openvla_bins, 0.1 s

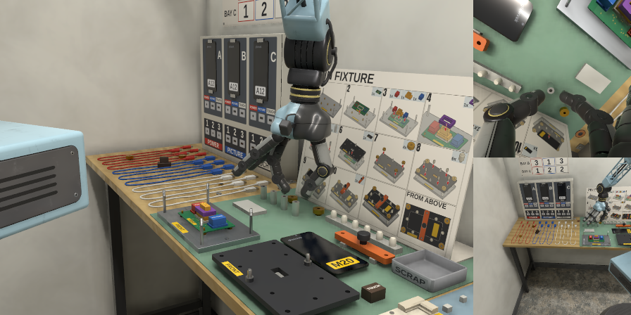R 124 58 969, -6 96 27, -86 -19 48, 24, tips 0 -24 176, 30 125 157, 0 23 178, -30 125 157. Base. Camera 350, 0 -97 -23

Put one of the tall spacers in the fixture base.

128 134 129 128 128 128 41 128 128 128 128 128 128 128 127 128 128 128 128 128 128 128
